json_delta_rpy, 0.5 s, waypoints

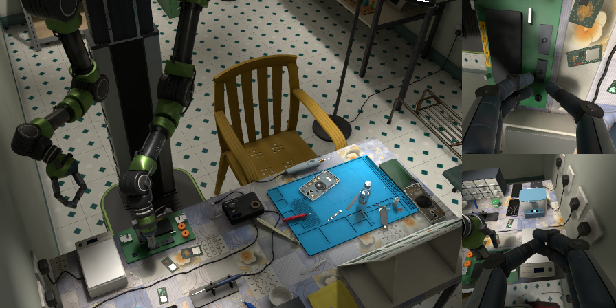R 451 -336 265, 82 0 -58, 0 -100 0, 0, tips 0 -1 139, 12 0 144, -12 0 144. L 525 -152 67, -9 0 -100, 100 -1 -9, 16, tips 0 17 145, 12 -16 146, -12 -16 147. Base. Camera 1450 -313 1398, -63 31 -72, 42 91 1

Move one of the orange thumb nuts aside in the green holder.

{"right": {"position": {"x": 0.2, "y": -0.1, "z": -0.1}, "thumb": {"thumb_x": 0.0, "thumb_y": -9.7, "thumb_z": 3.7}, "index": {"index_x": 0.0, "index_y": 6.6, "index_z": 2.9}, "middle": {"middle_x": 0.0, "middle_y": 5.6, "middle_z": 2.8}}, "left": {"position": {"x": -1.4, "y": 3.7, "z": 12.0}, "rotation": {"roll": 0.1, "pitch": 0.1, "yaw": 3.5}, "grip": 0.22, "thumb": {"thumb_x": 0.0, "thumb_y": 6.0, "thumb_z": 0.0}, "index": {"index_x": 0.0, "index_y": -6.0, "index_z": 0.0}, "middle": {"middle_x": 0.0, "middle_y": -6.0, "middle_z": 0.0}}, "base": {"forward": 0.0, "left": -0.1, "turn_left": 0.0}}
